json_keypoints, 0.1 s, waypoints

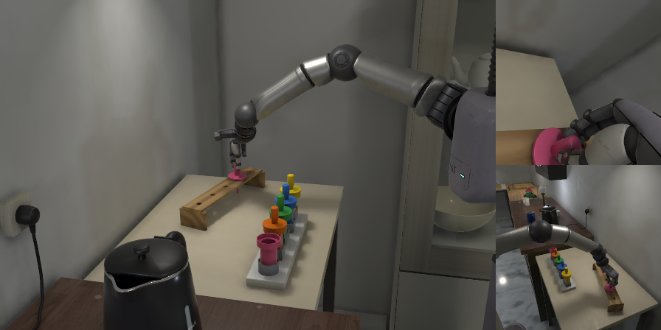R 546 -507 102, 0 0 -100, 12 -99 0, 12, tips 13 27 106, 21 52 106, 5 51 106, -8 34 56. Base. Camera 651 1008 658, -8 -94 -34, -100 10 -2
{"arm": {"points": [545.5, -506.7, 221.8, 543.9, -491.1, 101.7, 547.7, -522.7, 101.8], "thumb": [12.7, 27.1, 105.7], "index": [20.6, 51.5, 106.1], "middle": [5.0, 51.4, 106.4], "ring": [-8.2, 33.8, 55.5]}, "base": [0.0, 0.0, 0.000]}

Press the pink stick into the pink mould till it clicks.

{"arm": {"points": [545.7, -506.9, 241.8, 544.6, -497.0, 121.8, 547.0, -516.8, 121.8], "thumb": [13.6, 41.4, 100.3], "index": [19.7, 47.5, 104.1], "middle": [4.9, 45.3, 103.3], "ring": [-8.2, 33.8, 52.5]}, "base": [-0.2, -0.2, 0.000]}
